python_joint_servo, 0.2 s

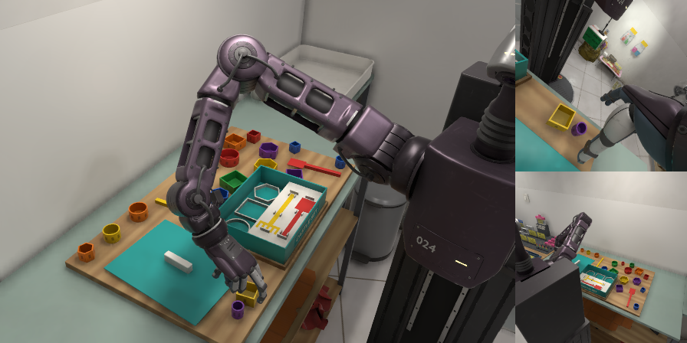R joints -33 122 -1 113 -25 50 68, 335 -274 110, 0 0 -100, -24 97 0, 81, tips 13 -11 103, 20 89 104, 5 90 105, -8 33 56, -18 32 51. Torso joints 630. Base. Camera 745 107 773, -62 -53 -58, -67 74 5
arm.servo_j([-0.579, 2.124, -0.012, 1.969, -0.440, 0.875, 1.192])
arm.gripper.move(0.081)
arm.move_thumb(0.013, -0.011, 0.103)
arm.move_index(0.020, 0.089, 0.104)
arm.move_middle(0.005, 0.090, 0.105)
arm.move_ring(-0.008, 0.033, 0.056)
arm.move_little(-0.018, 0.032, 0.051)
torso.move(0.630)
base.move(0.000, 0.000, 0.000)

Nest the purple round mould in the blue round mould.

arm.servo_j([-0.543, 2.131, -0.025, 1.975, -0.434, 0.893, 1.201])
arm.move_thumb(0.013, -0.010, 0.103)
arm.move_ring(-0.009, 0.034, 0.055)
arm.move_little(-0.017, 0.032, 0.051)
torso.move(0.605)
